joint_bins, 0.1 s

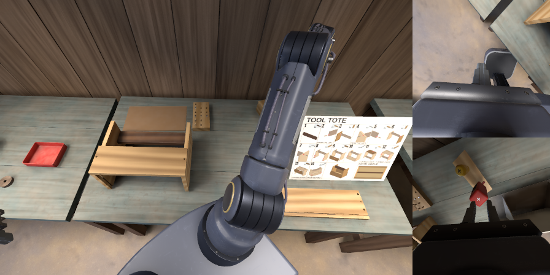R joints 47 37 -30 55 11 73 -18, 302 -713 268, 1 0 -100, -79 -61 -1, 25. L joints 3 12 -10 112 -22 53 0, 387 320 283, 1 1 -100, 0 -100 -1, 0. Torso joints 591. Base. Head -38 56. Camera 29 -45 832, 44 -34 -83, -61 -79 0

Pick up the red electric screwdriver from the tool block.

129 127 130 128 126 128 118 127 128 128 128 128 128 128 128 0 128 128 128 128 128 128
